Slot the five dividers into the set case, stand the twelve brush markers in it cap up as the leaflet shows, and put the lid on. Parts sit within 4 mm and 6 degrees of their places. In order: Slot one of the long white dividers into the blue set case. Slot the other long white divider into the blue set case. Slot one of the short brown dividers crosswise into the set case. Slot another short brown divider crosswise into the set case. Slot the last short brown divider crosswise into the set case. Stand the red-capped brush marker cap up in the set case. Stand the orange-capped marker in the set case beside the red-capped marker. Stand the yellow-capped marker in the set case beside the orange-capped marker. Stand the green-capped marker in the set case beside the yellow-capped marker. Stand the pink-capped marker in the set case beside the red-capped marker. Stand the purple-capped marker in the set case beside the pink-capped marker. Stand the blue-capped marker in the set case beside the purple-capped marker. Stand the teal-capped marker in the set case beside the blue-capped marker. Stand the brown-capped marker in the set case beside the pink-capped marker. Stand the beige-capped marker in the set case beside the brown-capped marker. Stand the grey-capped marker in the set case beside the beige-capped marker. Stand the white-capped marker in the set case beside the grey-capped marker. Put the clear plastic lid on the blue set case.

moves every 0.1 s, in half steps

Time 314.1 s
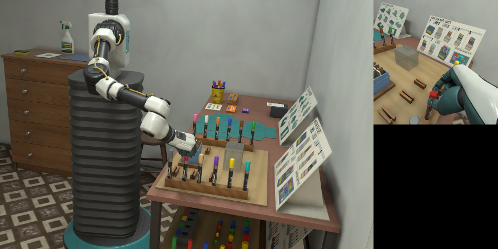C519 R514638583513587548598483505004t515534625i516561625m507544573r490540565l479539559e424574603

R498460504m500500497
R498440504t502517494m500500497r500500497l501501497
R500430510500496500500m500500497
R504438529500488500500m500500497r500500497l500500498
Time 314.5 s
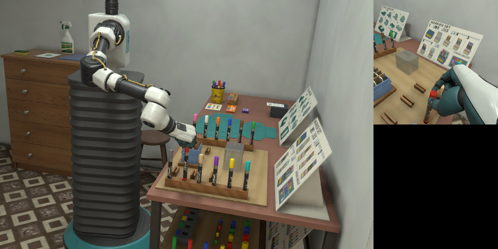C519 R514627584512587547598483506003t515534624i517561625m507544569r490540561l479540555e421564600

R509452553500478500500m500500497r500501497l500500498
R514462572498470501500
R518464584500464503500m500500497r500501497l500501498
R517466590500462503500
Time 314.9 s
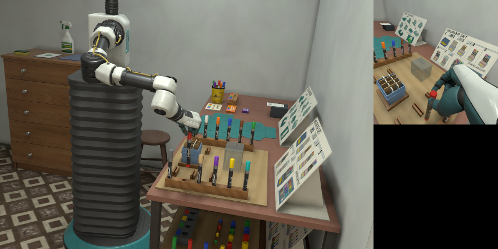C519 R516619597502587548595484526003t515534624i517560625m507544566r490541558l478540553e423564599

R517468590500462503500
R517468590498462501500m500501498r500501499l500501499
R518468591500462500500
R520470597501466502500
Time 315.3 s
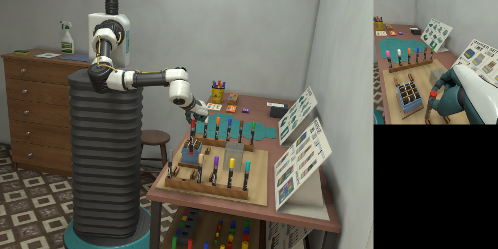C519 R519613615488588546584485551003t515534624i517560625m507545563r490541557l478541552e430574604

R525476604500470503500t503517494r500501499
R529486606498480501500
R533494608500490500500
R532500603
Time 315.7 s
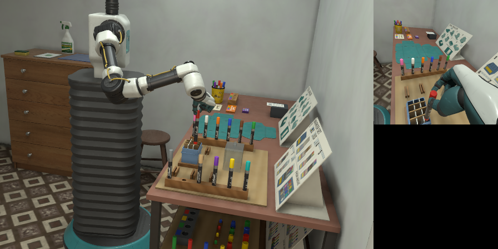C519 R524610634480588543576486564003t515534624i517560625m507545563r490542556l478542551e441587614

R529502596
R523500575
R515498551t504517494r500501500l500500499
R507498527
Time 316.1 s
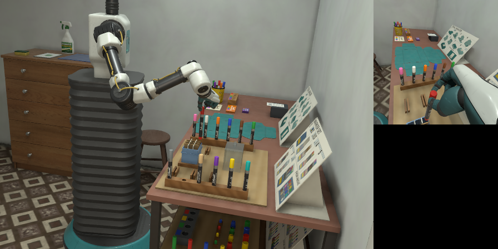C519 R530611653479588544576486564003t515534624i517560625m507545563r490542556l478542551e447596624

hold
hold
hold
hold
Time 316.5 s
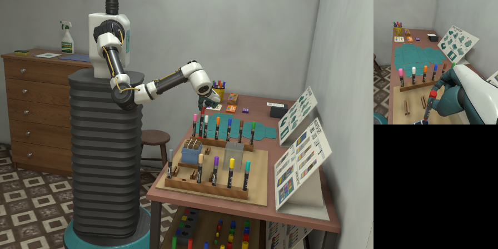C519 R531611654480588544576486564003t516534624i517560625m507545563r490543556l478542551e448596625

hold
R497498502
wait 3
R498498501
R497498500498500497500
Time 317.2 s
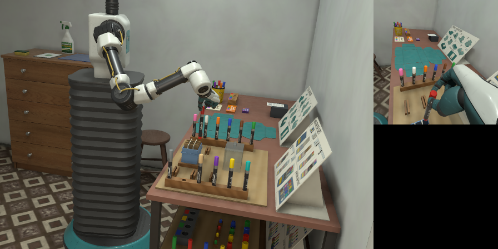C519 R530612654480588544576486564003t516534624i517560625m507545563r490543556l478542551e447596625

R497500500
R496502501
R497504502t504517494
R496506501
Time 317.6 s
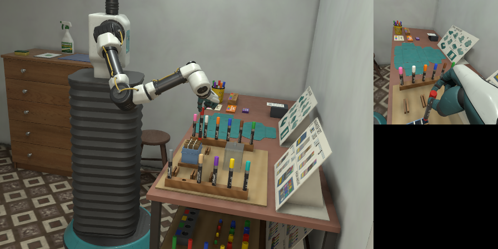C519 R530613653481588543575485564003t516534624i517560625m507545563r490543556l478542551e446596624

R496508501
R494508499
R493506498
R492504499
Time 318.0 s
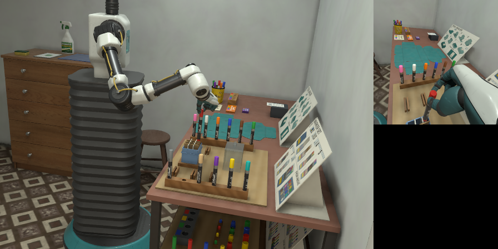C519 R529615653481588543576485564003t517534624i517560625m507545563r490543556l478542551e445597624

R492504499
R492506499
R494508499
R498508501
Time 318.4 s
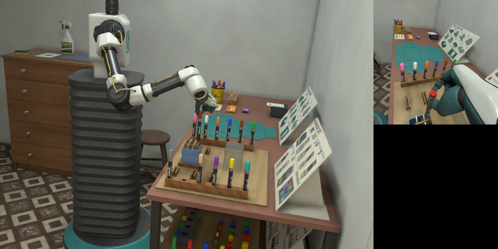C519 R528616652481588543575485564003t517534624i517560625m507545563r490543556l478542551e443597623

R500508503
R501508504
R500504503
R500500503
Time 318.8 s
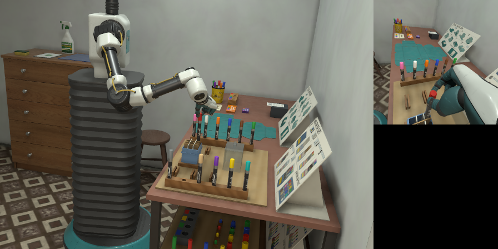C519 R528619652481588543576485564003t517534624i517560625m507545563r490543556l478542551e443598624

hold
hold
R500508503
R500520503t503515495i501486495
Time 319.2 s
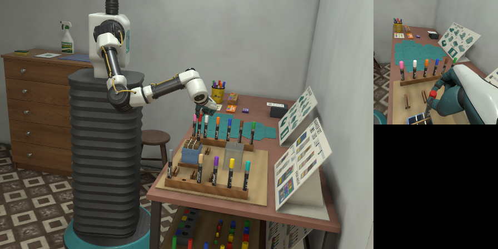C519 R528620652481588543576485564003t517534624i517560625m507545563r490543556l478542551e443598624

R501530504t503514496i501487496
R501538504t503513496i501488496
R501542504t502513496i501489497
R500542503
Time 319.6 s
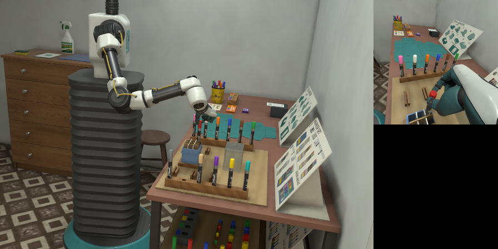C519 R529628652481588543576485564004t517534624i516560625m507545563r490543556l478542551e443601628

R500538503497500500500i501490497
R500532503t501512496
R500524503
R500518503
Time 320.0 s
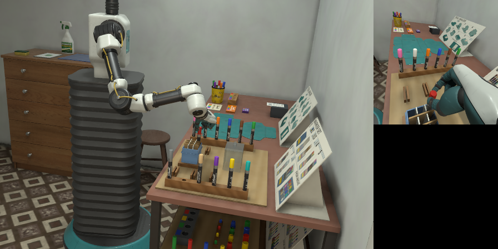C519 R529636653481588542575486564004t517534624i515561625m507545563r490543556l478542551e444603631

R500508503
R498500501
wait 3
R498496501t500506498i501495498
R497494500t501500500i500499500
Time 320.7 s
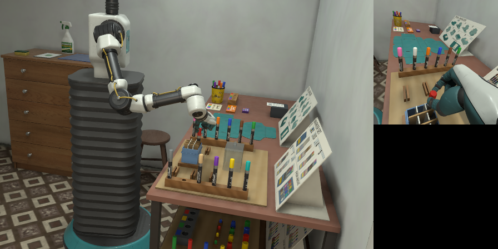C519 R529637652481589542575486564004t517534624i515561625m507545563r490543556l478542551e444604631

R496492501t500498500i500502500
R496486501t500496500i499504500
R497472502t500493500i500507500m500500502r500499502l500499501
R503462510t499494500m500497504r500500504l501498505
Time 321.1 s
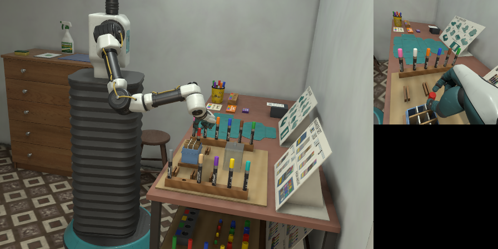C519 R528634652481589542576486564010t517529624i515565625m507545563r490543556l478541551e443603630

R515462531502500499500t499496500i500503500m500499507r500498506l501499504
R529468556r500499503l501498504
R541482579503500500500t499500500m499501506r500497504l501499504
R550492595m499500505r500498503l500499504
